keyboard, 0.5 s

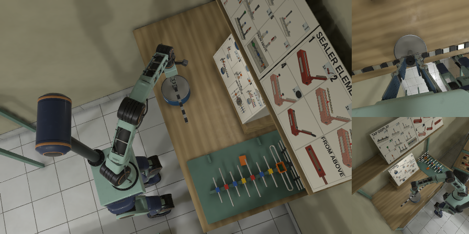R -196 1587 739, 1 100 0, 30 -1 -95, 28. Base. Camera 1782, -11 94 31, 99 11 0

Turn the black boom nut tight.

> i1 e61 x28
